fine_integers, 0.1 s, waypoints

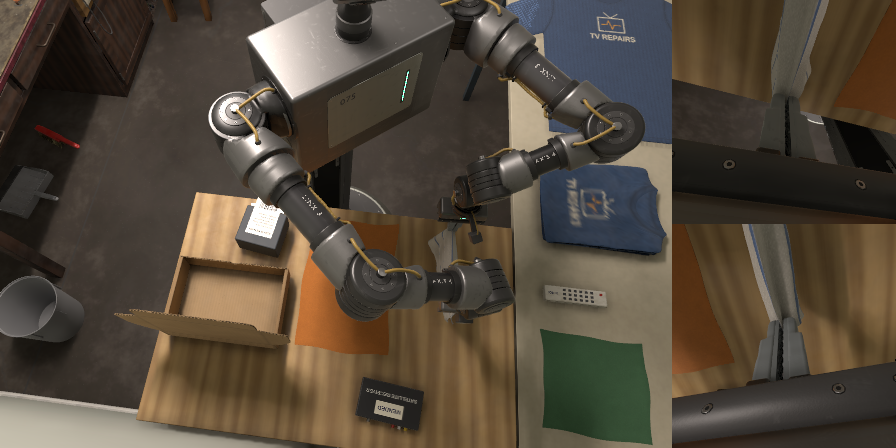R 530 3 168, -12 10 -99, 59 80 1, 2. L 362 127 169, 0 0 -100, -59 -80 0, 2. Base. Camera 592 -382 1295, -32 21 -92, 53 85 1
52984,295,16785,-9349,-28435,-820,232,36208,12697,16891,-29820,9801,-64,187,0,0,0

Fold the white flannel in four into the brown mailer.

52371,-565,19982,-9357,-28410,-787,13,35527,11975,19981,-29810,9906,4,43,45,0,-5
